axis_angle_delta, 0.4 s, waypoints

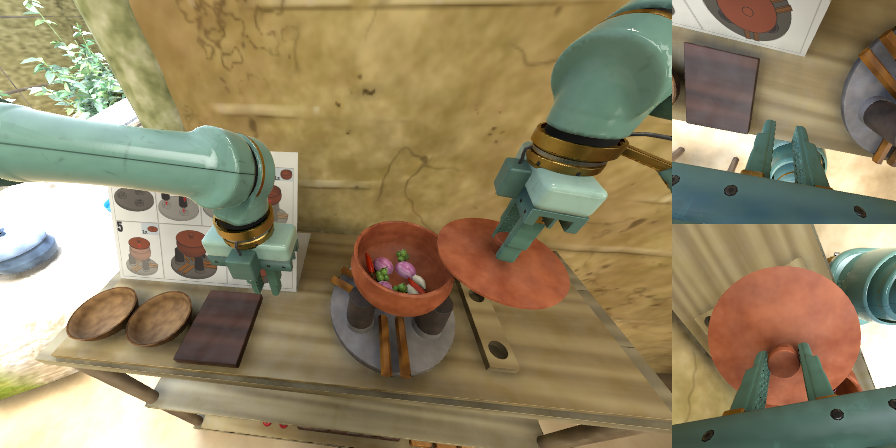R 440 -209 1047, 0 0 -100, -96 27 0, 31. L 405 137 953, 0 0 -100, -2 -100 0, 19. Base. Head 5 41. Camera 193 7 1282, 75 6 -66, 8 -100 0

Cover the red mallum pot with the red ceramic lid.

right position: 1.5 10.4 -0.4; rotation: 0.81 -0.52 0.26 0.4; gripper: 0.0
left position: 0.0 0.0 0.0; rotation: -1.00 0.09 0.03 0.1
base: 0.0 0.0 0.0
